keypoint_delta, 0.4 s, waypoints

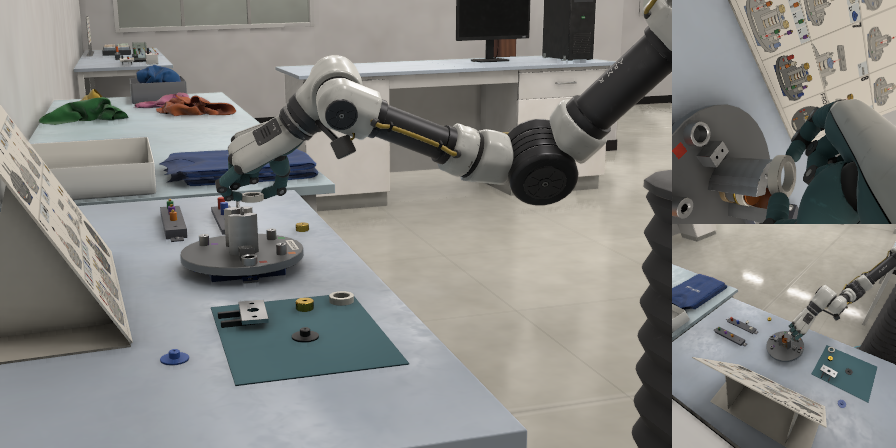R -136 291 1291, -21 85 49, -92 -1 -38, 17, tips 17 25 106, 17 68 107, 7 45 65, -10 42 58, -22 41 52. Base. Camera 407, -1 25 97, 100 2 0

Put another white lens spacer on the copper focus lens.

R467520537506499498531499516t500504498i501495498m500501498r500501498l500500499
